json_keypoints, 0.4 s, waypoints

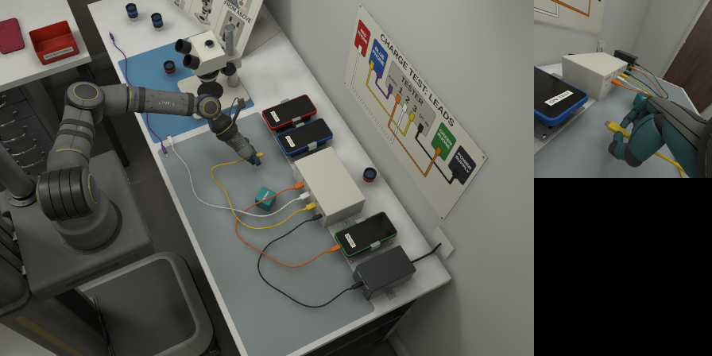R 531 86 42, 44 -3 -90, -1 -100 3, 3, tips 16 27 90, 15 48 92, 5 38 53. Base. Camera 215 -638 1300, 22 45 -87, 90 -43 0
{"arm": {"points": [479.1, 90.3, 149.9, 531.6, 97.9, 41.6, 531.3, 75.0, 42.3], "thumb": [16.2, 27.3, 90.0], "index": [15.3, 47.7, 91.9], "middle": [5.4, 37.9, 52.7]}, "base": [0.0, 0.0, 0.000]}

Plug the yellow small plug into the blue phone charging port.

{"arm": {"points": [520.9, 92.3, 150.2, 568.2, 101.4, 39.9, 568.9, 81.4, 40.3], "thumb": [16.3, 33.5, 87.2], "index": [16.3, 41.6, 88.7], "middle": [5.4, 38.0, 52.6]}}
